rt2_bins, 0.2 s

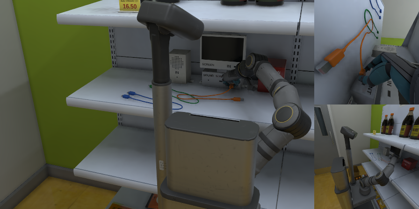R 524 88 36, 68 2 -73, -2 100 0, 5, tips 13 27 104, 13 52 105, 6 37 53. Base. Camera -855 -177 593, 83 37 -42, 39 -92 -4

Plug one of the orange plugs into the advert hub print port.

0 132 128 128 128 128 128 255 128 128 128 128 128 128 128 128 128 128 128 128
